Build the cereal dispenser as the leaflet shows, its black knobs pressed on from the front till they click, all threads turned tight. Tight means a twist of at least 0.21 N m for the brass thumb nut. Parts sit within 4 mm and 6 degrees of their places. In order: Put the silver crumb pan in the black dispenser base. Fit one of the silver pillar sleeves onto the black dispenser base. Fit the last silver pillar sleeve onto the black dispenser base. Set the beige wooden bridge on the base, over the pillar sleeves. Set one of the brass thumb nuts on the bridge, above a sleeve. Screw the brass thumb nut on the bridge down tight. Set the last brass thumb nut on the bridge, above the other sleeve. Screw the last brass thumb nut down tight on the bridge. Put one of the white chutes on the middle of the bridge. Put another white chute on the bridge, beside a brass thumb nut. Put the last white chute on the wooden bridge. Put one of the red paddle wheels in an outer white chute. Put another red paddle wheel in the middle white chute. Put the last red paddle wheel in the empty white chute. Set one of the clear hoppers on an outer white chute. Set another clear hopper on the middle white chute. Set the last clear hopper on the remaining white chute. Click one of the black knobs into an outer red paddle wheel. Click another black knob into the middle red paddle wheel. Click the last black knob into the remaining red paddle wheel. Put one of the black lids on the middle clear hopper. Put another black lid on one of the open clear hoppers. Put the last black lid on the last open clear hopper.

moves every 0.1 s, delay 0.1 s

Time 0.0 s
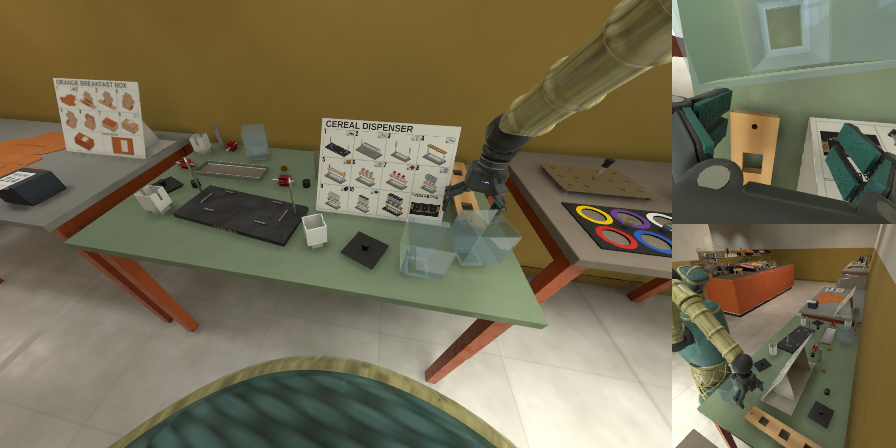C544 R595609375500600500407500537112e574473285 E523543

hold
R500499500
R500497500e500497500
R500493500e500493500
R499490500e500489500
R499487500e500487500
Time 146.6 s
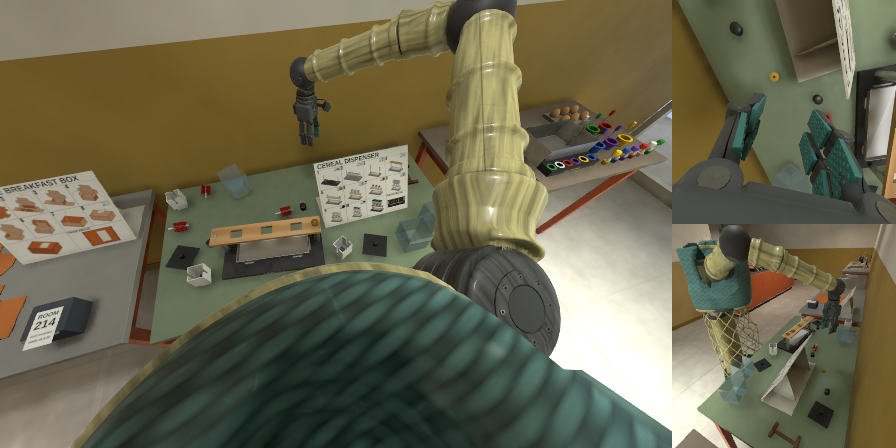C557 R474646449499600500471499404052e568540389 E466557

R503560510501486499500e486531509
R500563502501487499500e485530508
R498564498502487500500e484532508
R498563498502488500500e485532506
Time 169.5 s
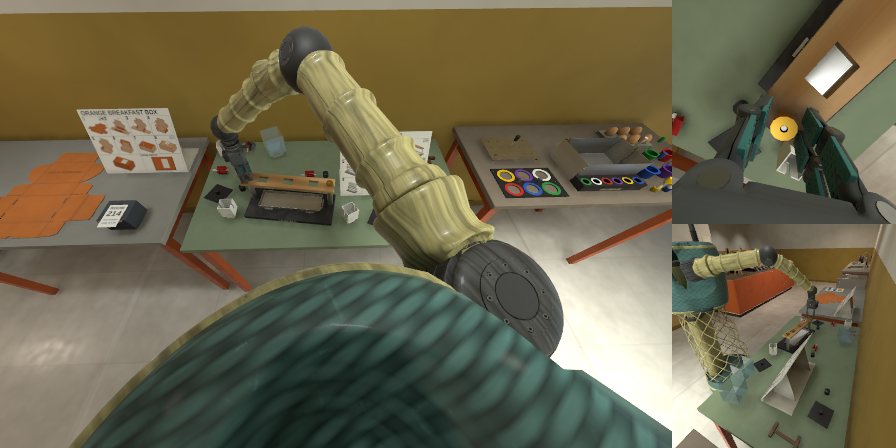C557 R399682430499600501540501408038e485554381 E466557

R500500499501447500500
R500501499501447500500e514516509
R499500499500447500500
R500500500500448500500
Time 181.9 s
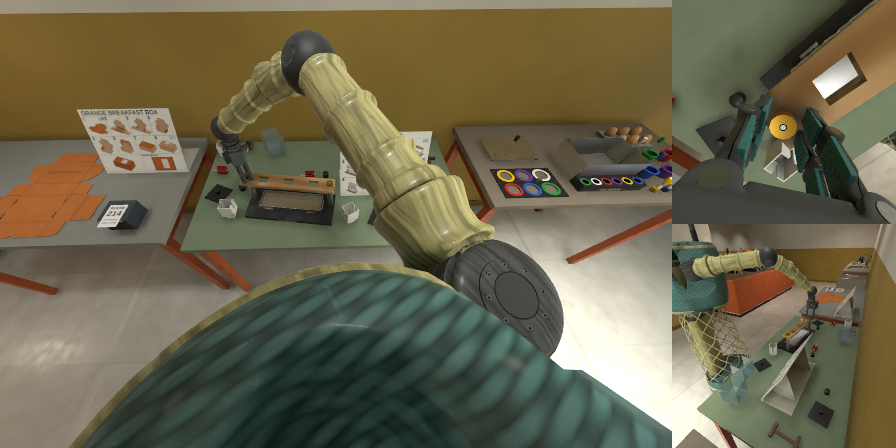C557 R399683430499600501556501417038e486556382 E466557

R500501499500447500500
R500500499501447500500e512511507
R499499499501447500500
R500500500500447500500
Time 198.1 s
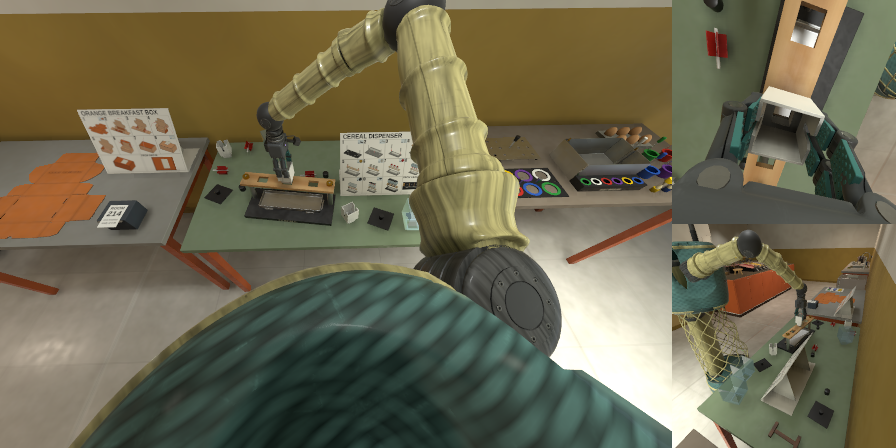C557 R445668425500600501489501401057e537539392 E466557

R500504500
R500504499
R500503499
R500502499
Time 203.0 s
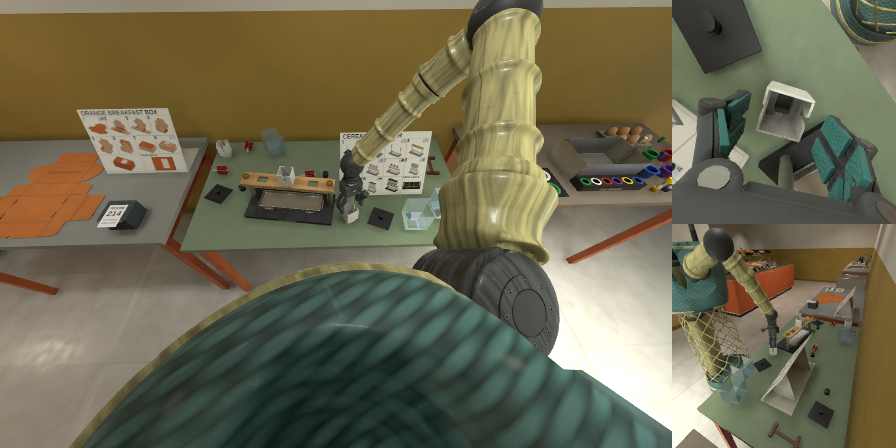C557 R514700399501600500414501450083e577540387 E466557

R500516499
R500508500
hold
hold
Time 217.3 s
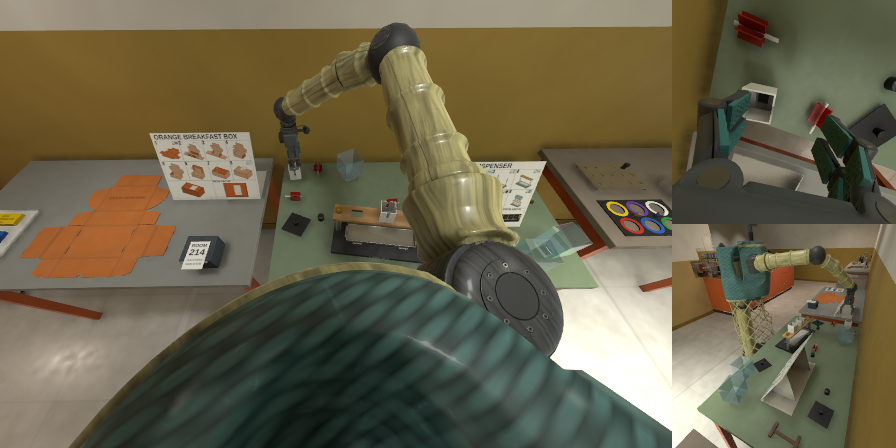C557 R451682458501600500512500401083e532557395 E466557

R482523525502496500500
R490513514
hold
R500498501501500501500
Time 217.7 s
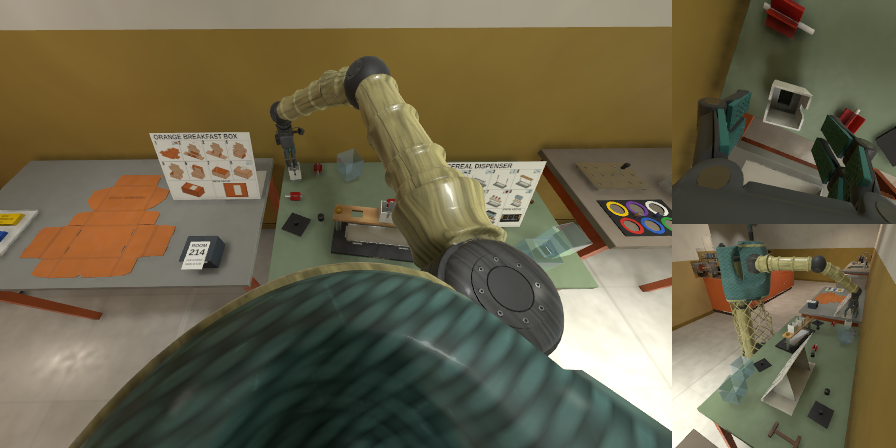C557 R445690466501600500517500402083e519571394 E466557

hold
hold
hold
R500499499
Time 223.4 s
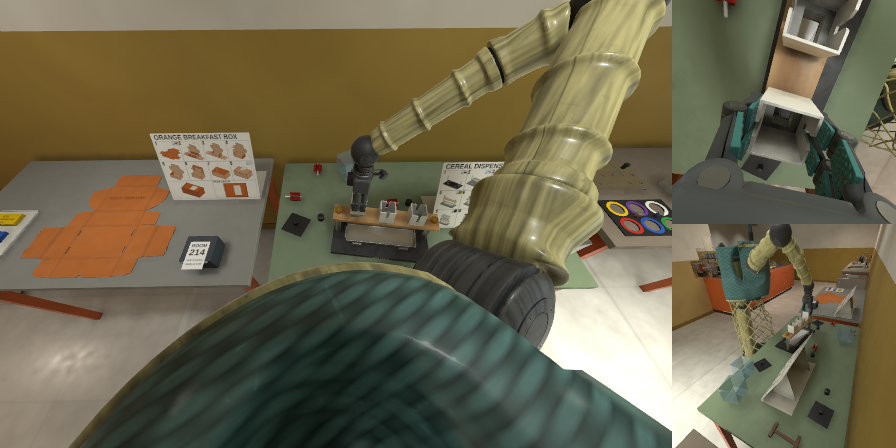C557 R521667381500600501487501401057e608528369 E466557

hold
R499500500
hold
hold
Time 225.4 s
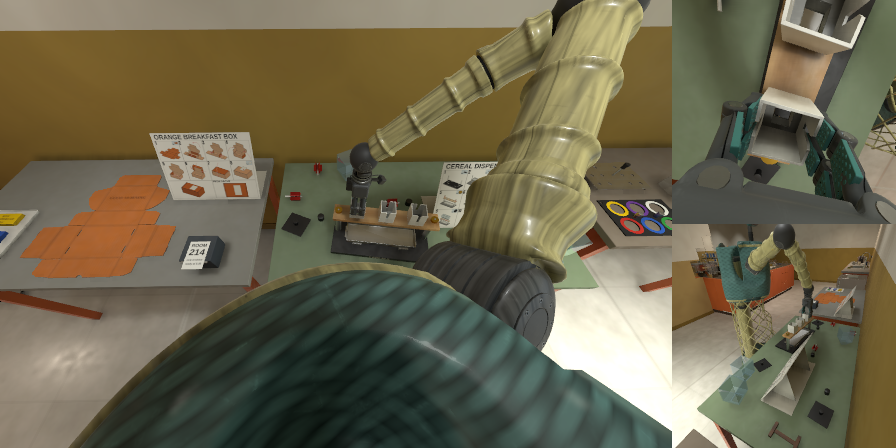C557 R520674381500600501487501401057e606531372 E466557

R500505500
R500504500
hold
R499499499
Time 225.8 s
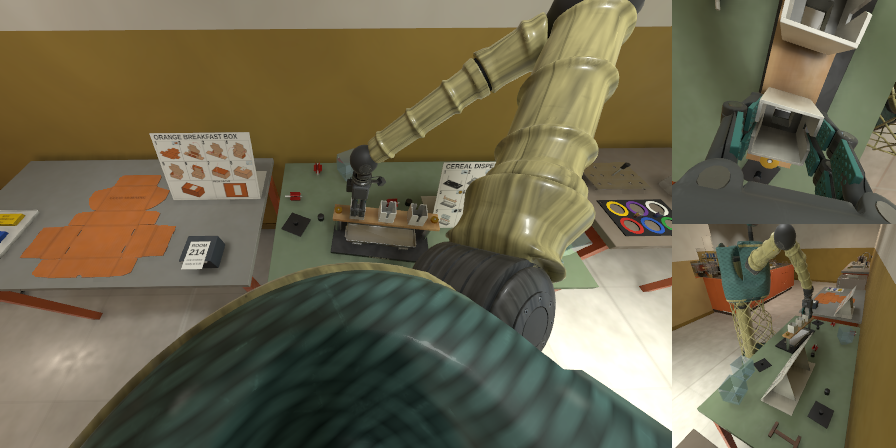C557 R521675381500600501487501401057e605532373 E466557

hold
hold
R500500500
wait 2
R499500500500500500519
hold
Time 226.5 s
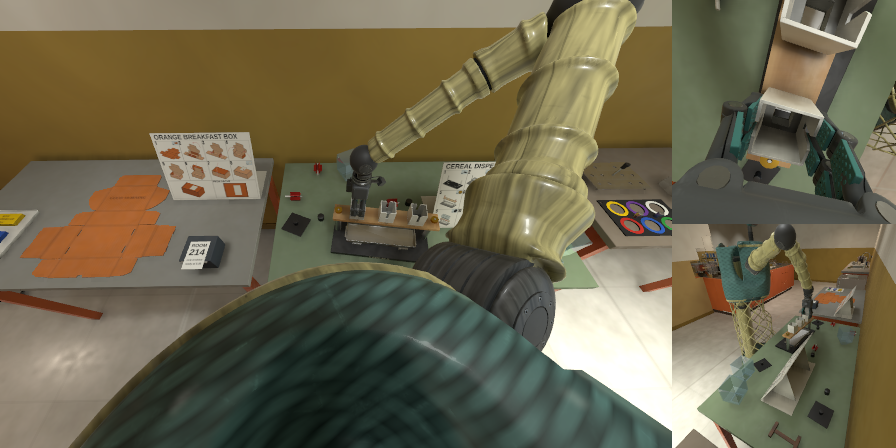C557 R521675381500600501487501401057e604532373 E466557

hold
R500499499
hold
hold
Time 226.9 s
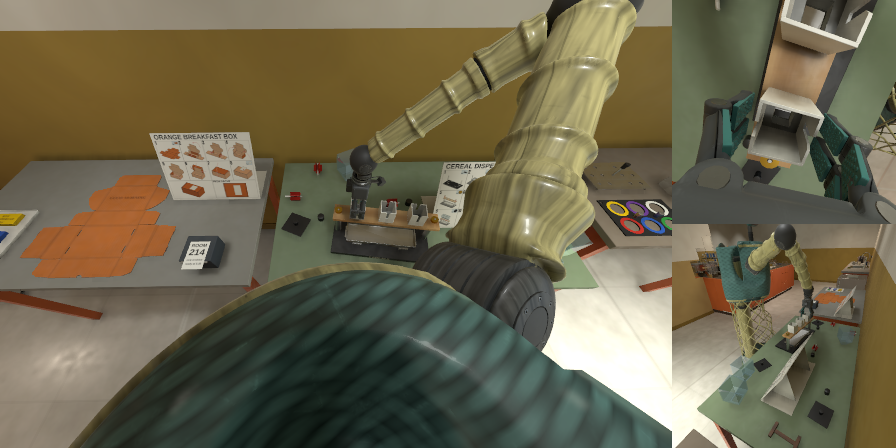C557 R521675381500600501487501401077e604532373 E466557

R499486499
R497473501500501500500
R484472510500505500500e495485497
R470479521500511499500e475489509
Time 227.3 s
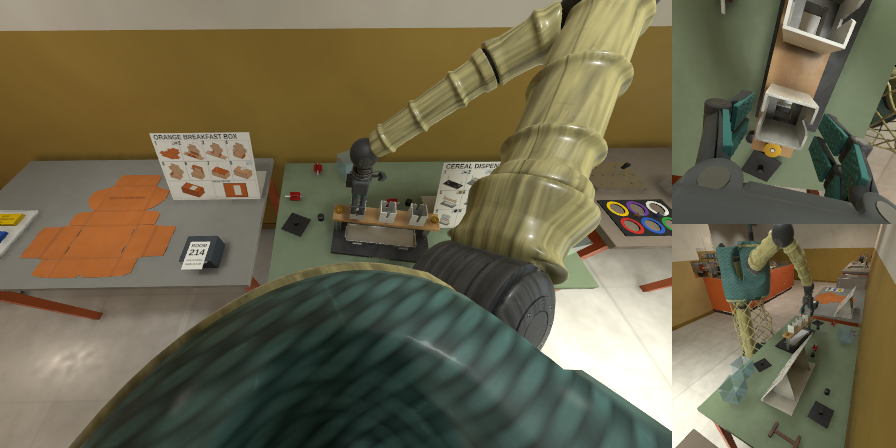C557 R519668382500600501486501401077e606528370 E466557

R459496530500517499500e456494521
R453511534500522500526e445501527
R452519534500526501500e441507527
R452522534500529501500e441513525
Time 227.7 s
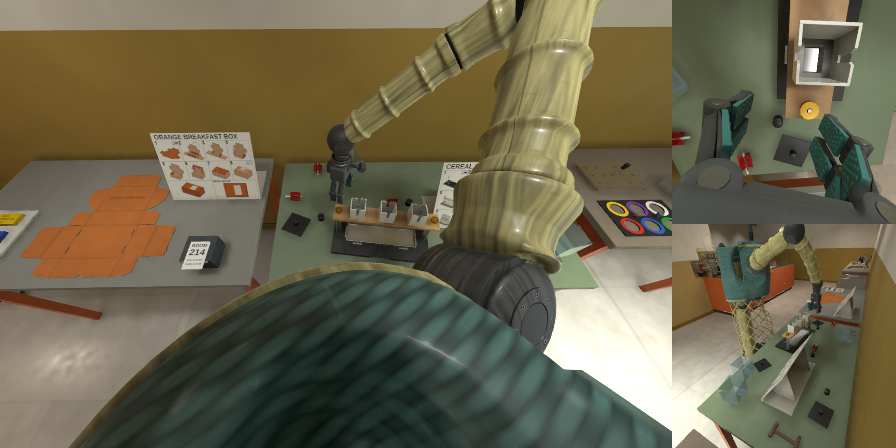C557 R501668395501600501458501409084e589525378 E466557

R452524534501531501500e442516522
R451526535501532501500e443520520
R452528535501532501500e445523517
R453528534501532501500e445526514
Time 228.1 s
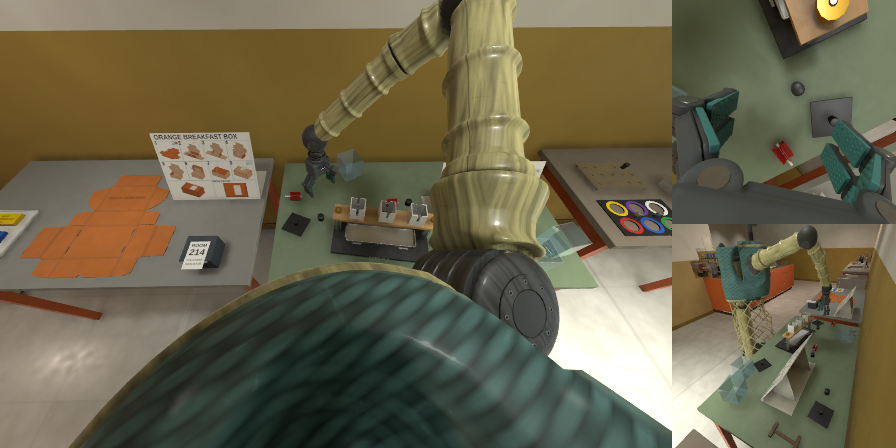C557 R480679410501600500421500438103e563532388 E466557

R454528534501531501500e446528511
R454528534501530500500e448530508
R454529533501527500500e450534506
R456530532501523501500e453535503
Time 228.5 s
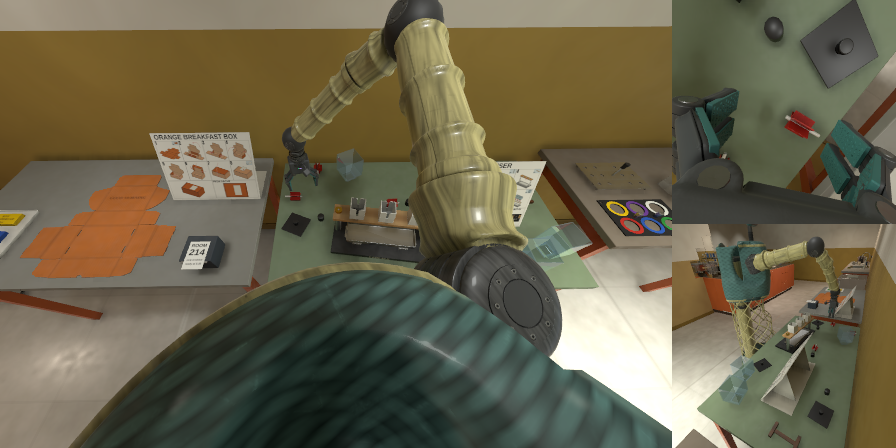C557 R460691425501600499402501480103e538544393 E466557

R464528527502516501500e462533501
R473524520501510501500
R486514511501505501500
R497505504
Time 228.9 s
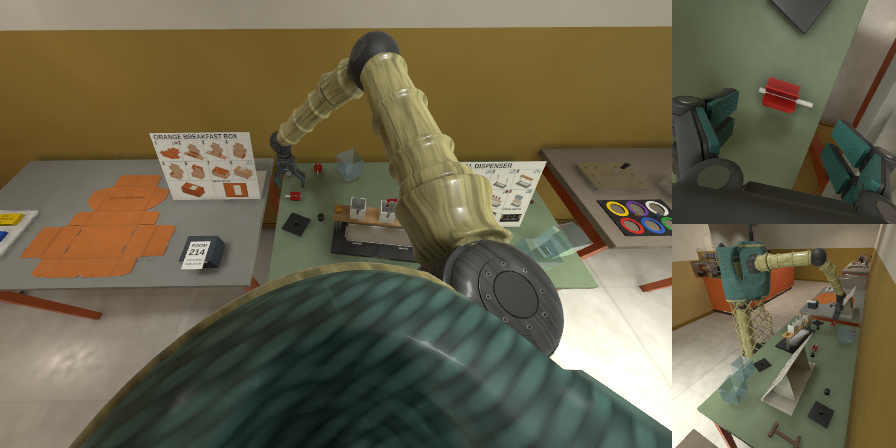C557 R445703435501600498400501502103e521560394 E466557

hold
R501499500
hold
hold
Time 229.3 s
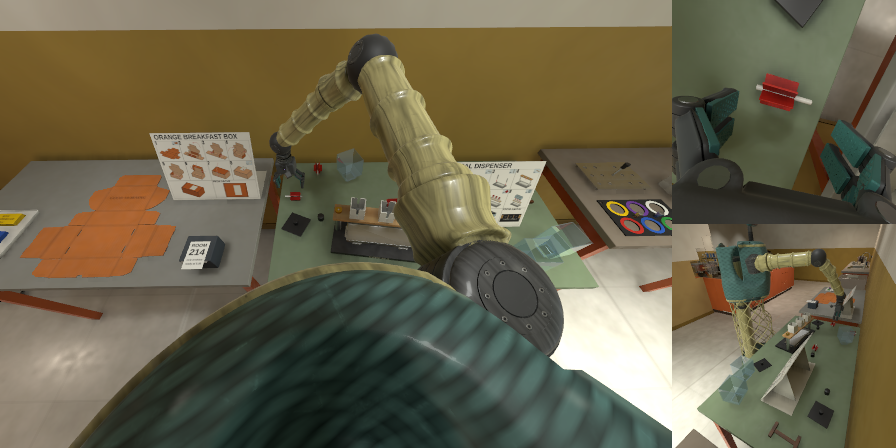C557 R445703435500600499400500502103e520561394 E466557

hold
R501500500
hold
hold
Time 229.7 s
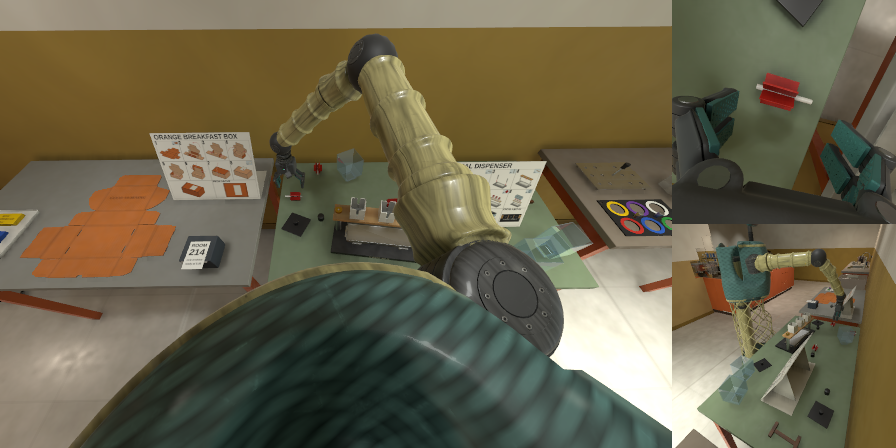C557 R445703435500600499400500502103e520561394 E466557

hold
R502514498
R503528496
R502533496e495523500
R501528499e495524501
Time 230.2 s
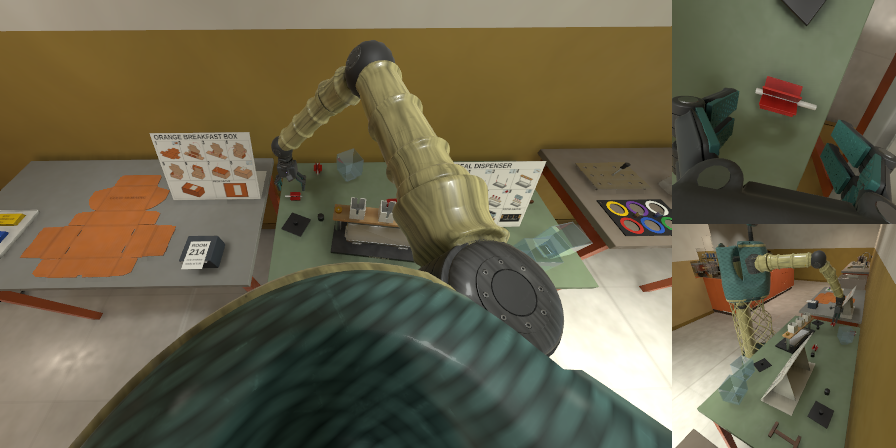C557 R446709435500600499400500502103e518565394 E466557

R501523499500499500500
R500515500
R500510498
hold
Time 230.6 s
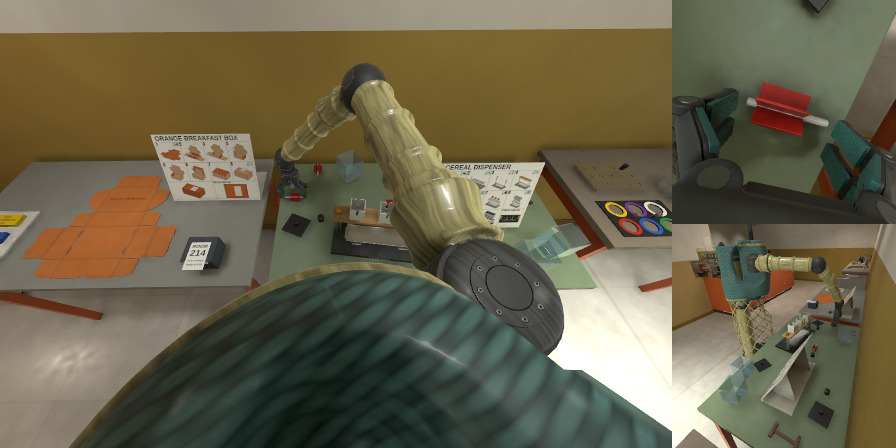C557 R446722434500600499400500501103e517575394 E466557

R500499500
hold
R500499500500500500478
hold
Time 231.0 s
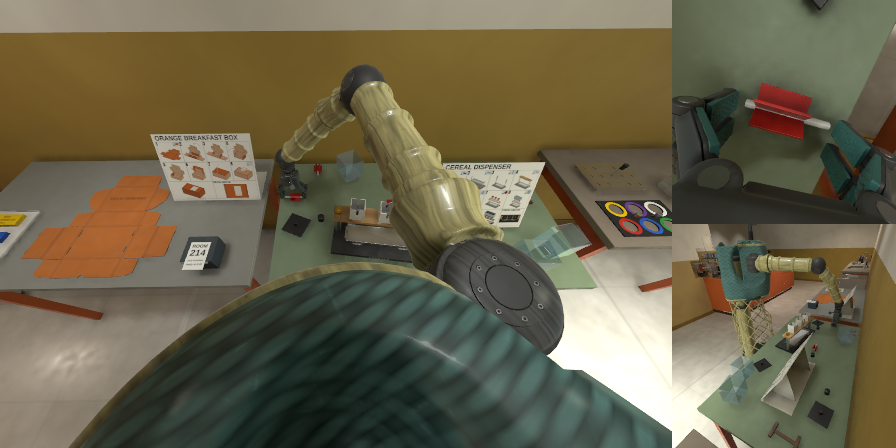C557 R446722434500600499400500501103e516575394 E466557

hold
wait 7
R500500499
hold
hold
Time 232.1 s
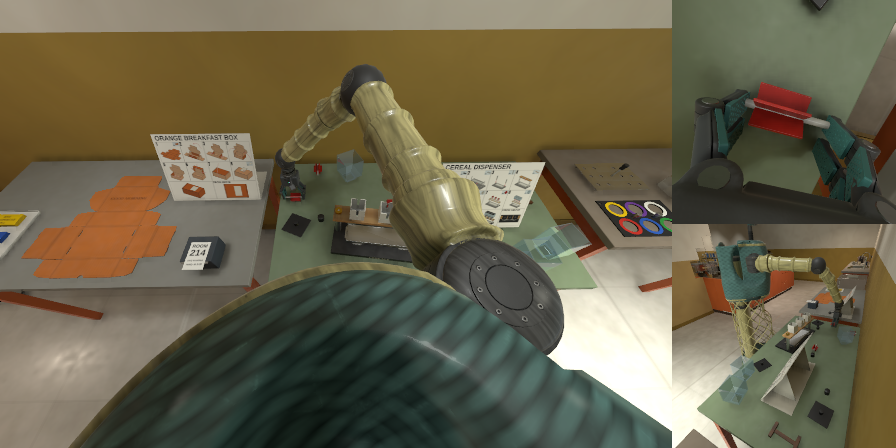C557 R446722434500600499400500501085e517575394 E466557

hold
R500487499
R502473498501499499500
R507460494500494500500e515466502
R514454488500488500500e527461502
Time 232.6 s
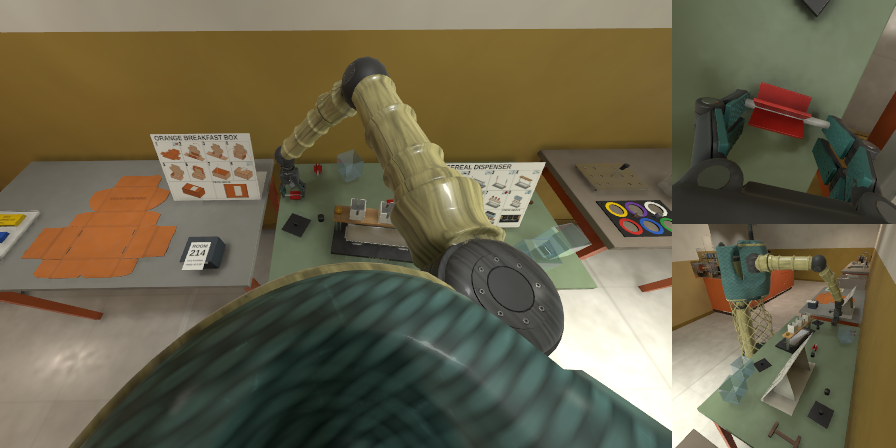C557 R447716434500600500400500501085e517570393 E466557

R523452482500483500500e535458501
R530454477499479499500e540457498
R534458473499476499500e544460496
R537462470499475499500e546465494
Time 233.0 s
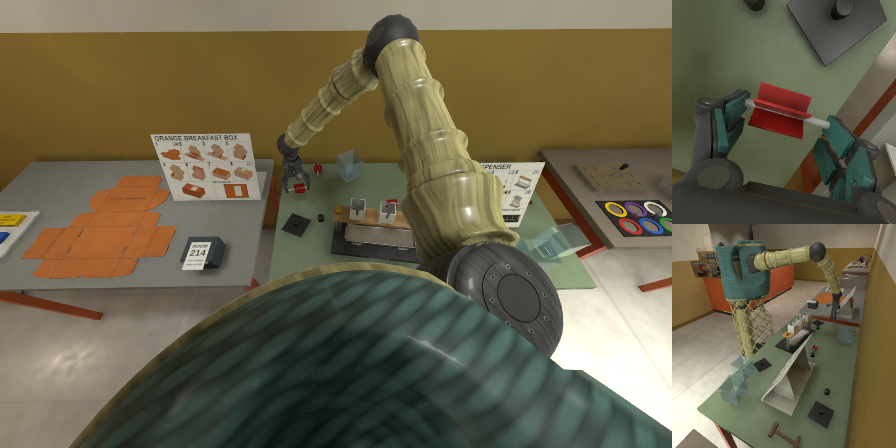C557 R456696427500600501403500476085e532551394 E466557

R540465468499473499500e549468492
R541468467499472499500e550473490
R542471467499472499500e551476488
R542473466499472499500e553479486
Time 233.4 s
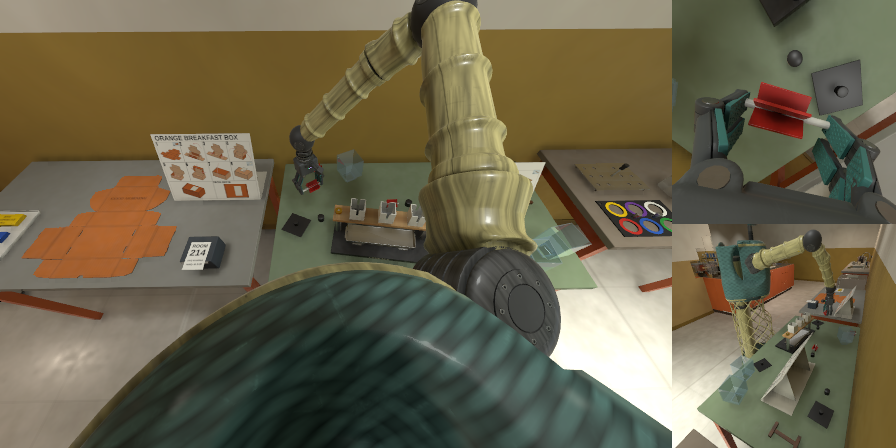C557 R473681413500600501420501440085e553536390 E466557

R543474465499473499500e554483484
R544475465499473499500
R545477464499474499500
R545479464499476499500e557492476
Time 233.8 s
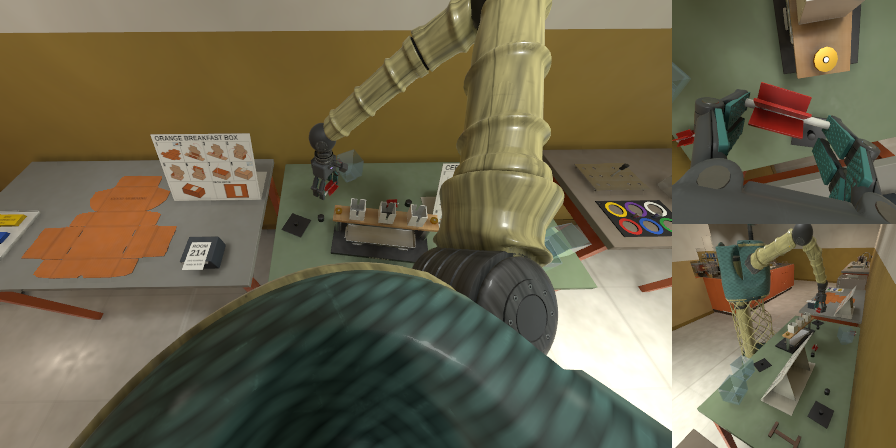C557 R491669399500600501451501413085e577528383 E466557

R542484466499480499500e554499476
R538491469499483499500e547502478
R529499476500488499500e533505484
R520505483500492499500e519506491
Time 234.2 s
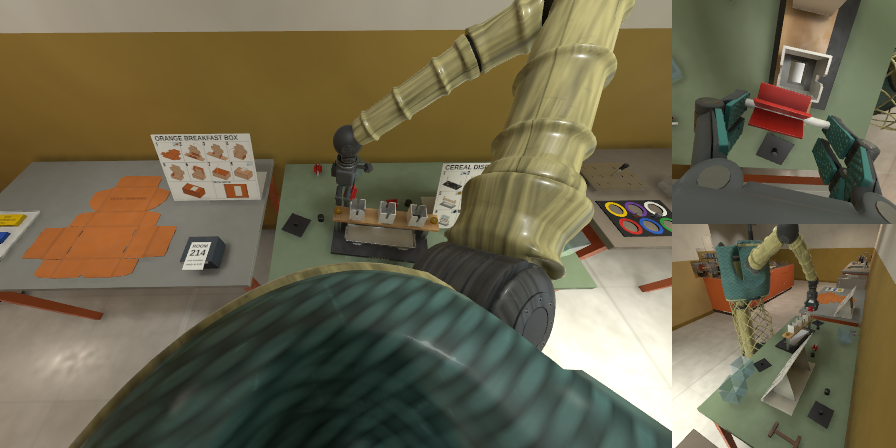C557 R509662384500600501480501402085e600526373 E466557

R512510490e509506497
R506511495e502505501
R502507498
hold
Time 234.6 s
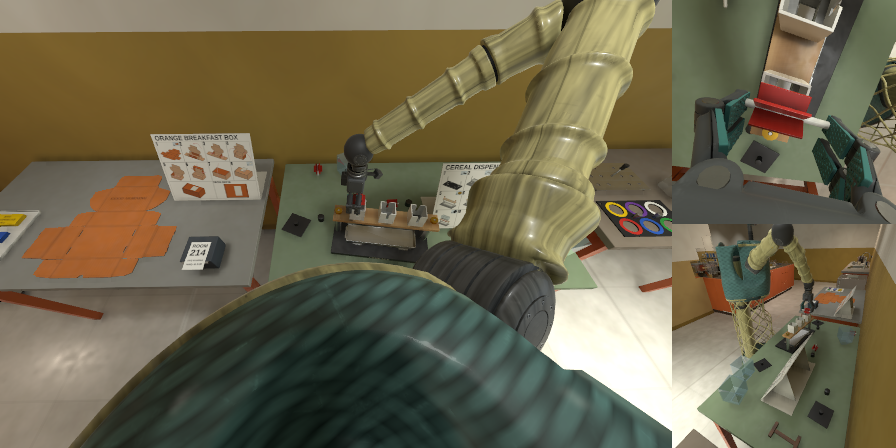C557 R516666379500600501487501401085e606529370 E466557

hold
hold
R500500499
R499502500
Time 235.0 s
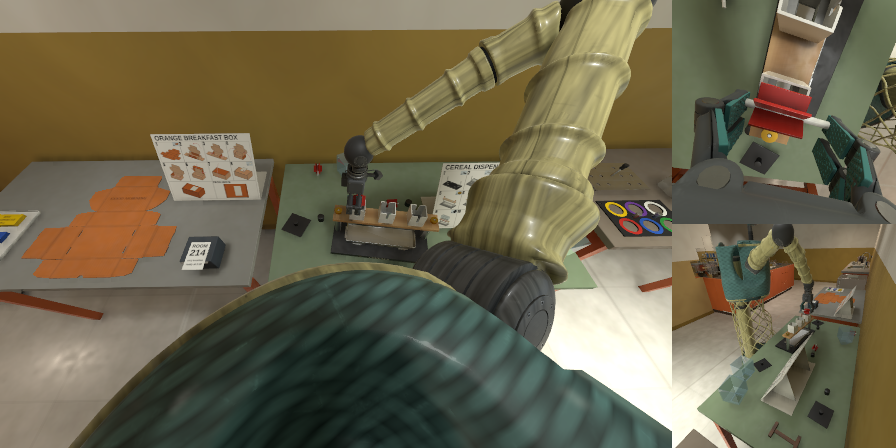C557 R516666379500600501487501401085e606529371 E466557

R499503500
R499504500
R499504499
R499503499
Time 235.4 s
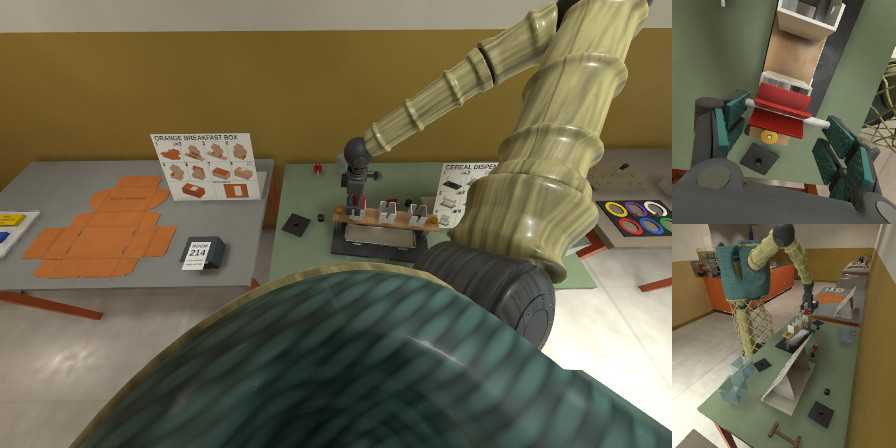C557 R516668379500600501487501401085e605529371 E466557

R500503500
R500503500
R499503500
R499504499
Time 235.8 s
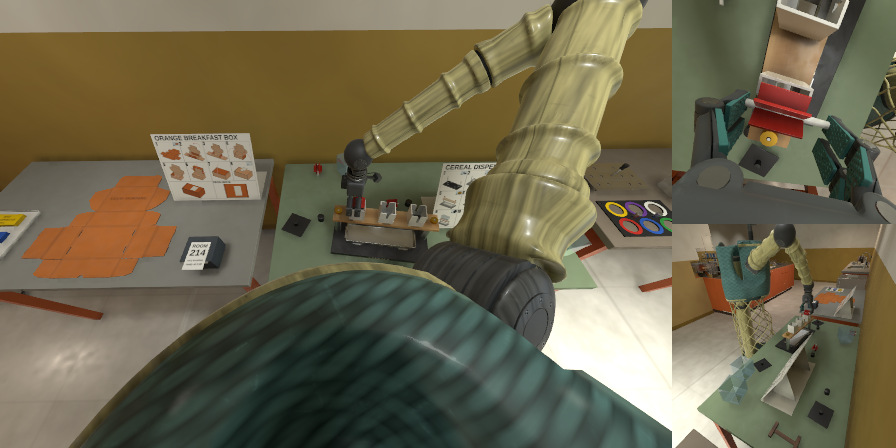C557 R516669379500600501487501401085e604530372 E466557

R500505499
R500505500
R500504500
R500504499
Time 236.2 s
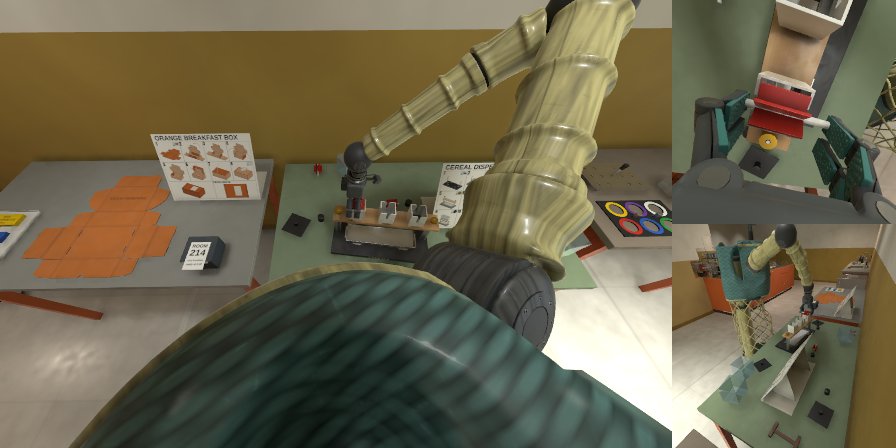C557 R516671379500600501487501401085e603531373 E466557

R499505499e498505503
R499505499e498505503
R500505499e498504502
R500505500e498503502
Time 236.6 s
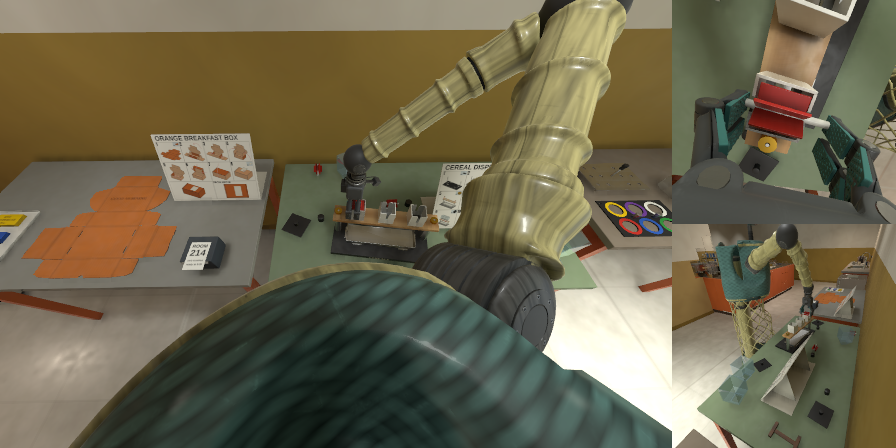C557 R516674379501600501487501401085e602532374 E466557

R500505500e498503502
R500505499e497503502
R499505499e498503502
R499504500
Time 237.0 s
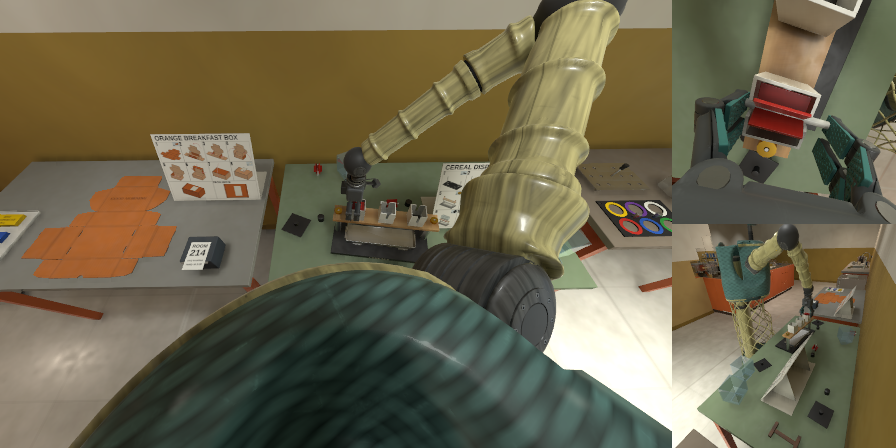C557 R516676379500600501487501401085e601533375 E466557

R500505500
R500505500
R500505499
R499505499
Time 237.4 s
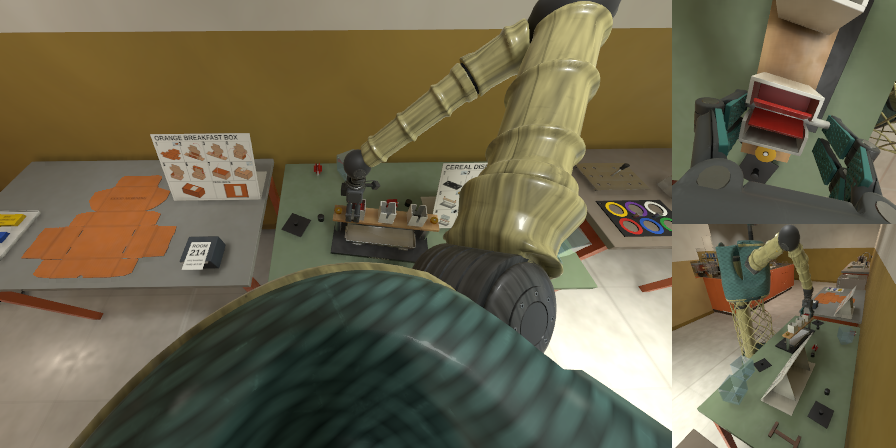C557 R516678379500600501487501401085e600535376 E466557

R499504500
R499504500
R500504499
hold
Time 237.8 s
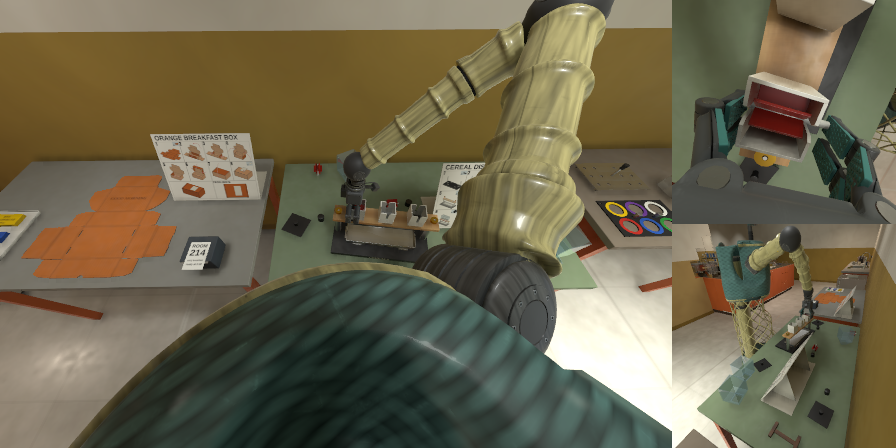C557 R516681379500600501487501401085e598535377 E466557

hold
hold
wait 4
R499500500500500500515
hold
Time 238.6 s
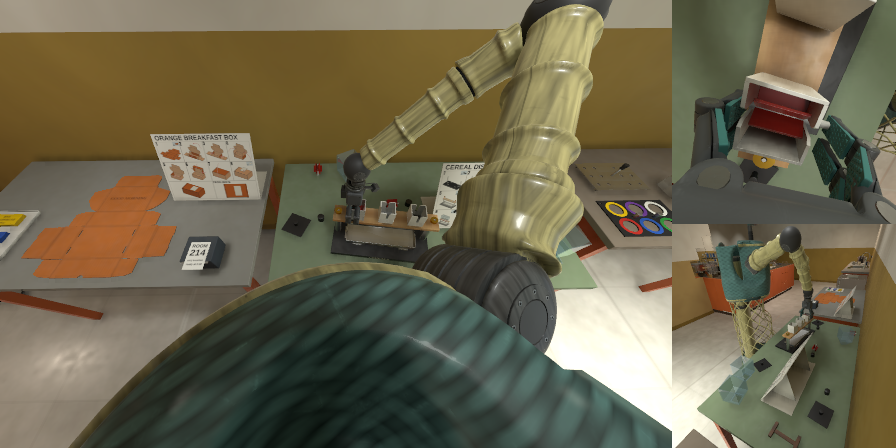C557 R516681379500600501487501401085e598536378 E466557

R500499500
hold
hold
hold
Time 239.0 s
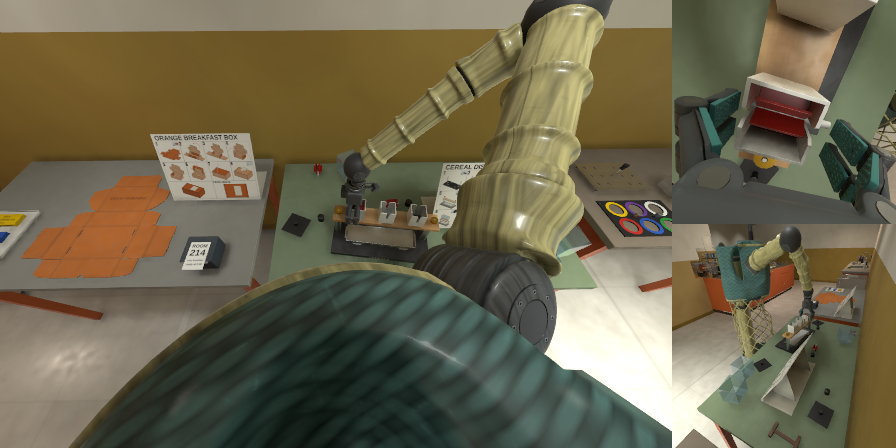C557 R516681379500600501487501401100e598536377 E466557

hold
R499486499
R499472499
R500464499e517482484
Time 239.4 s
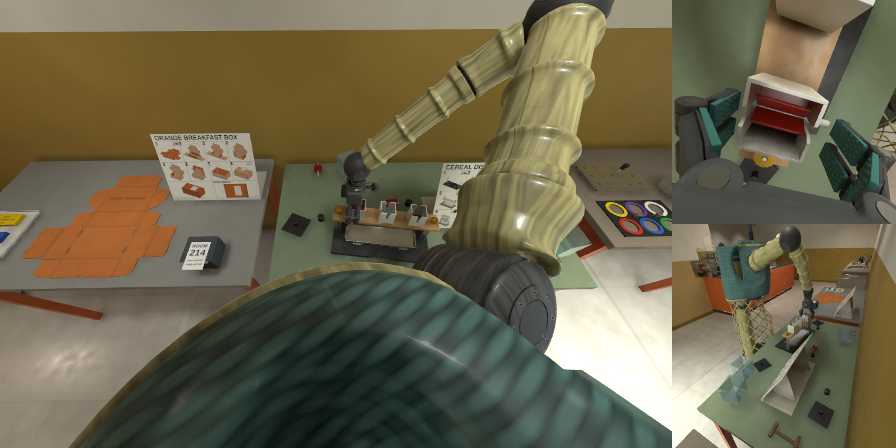C557 R516679379500600501487501401100e599534376 E466557

R500465499e517485484
R499479500e508491491
R500494500
hold
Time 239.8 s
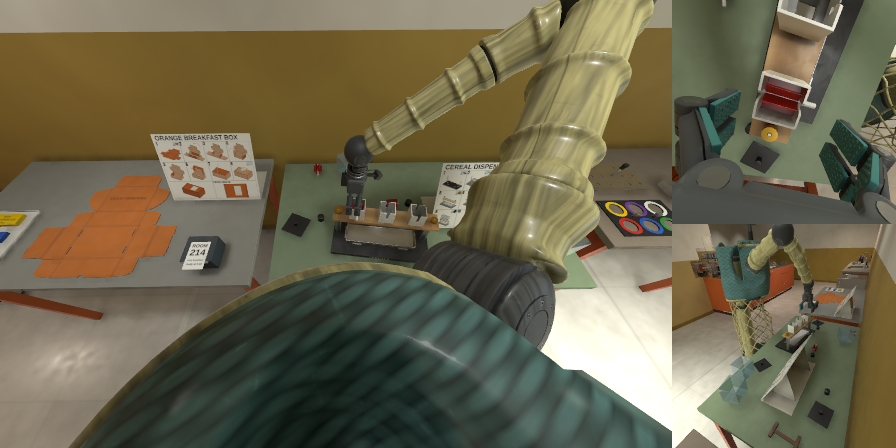C557 R516665379500600501487501401100e605528371 E466557

R499500500
B500500501
B500500511
B500500527
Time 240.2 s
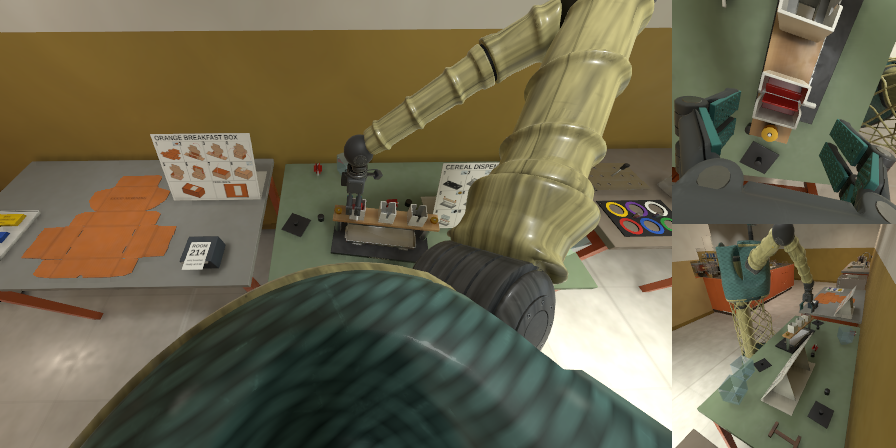C557 R516665379500600501487501401100e605528371 E466557

B500500538
R497500500 B500500538
B500500525
R501499499
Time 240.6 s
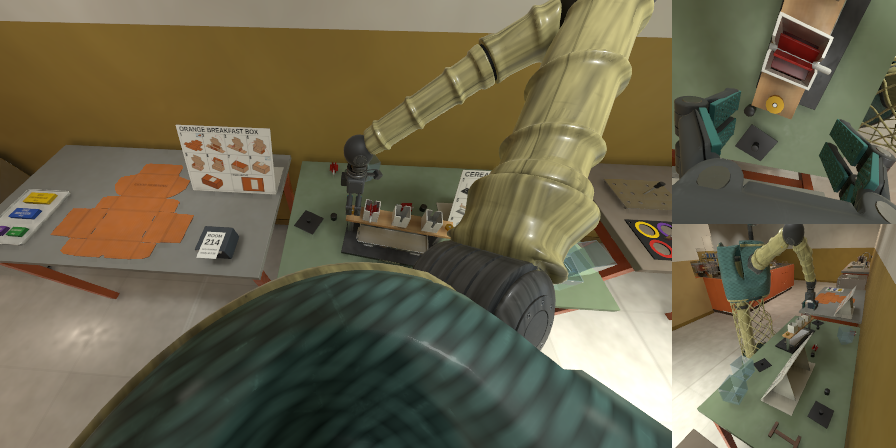C557 R516666379500600501487501401100e605528370 E466557

R503499499
hold
hold
hold
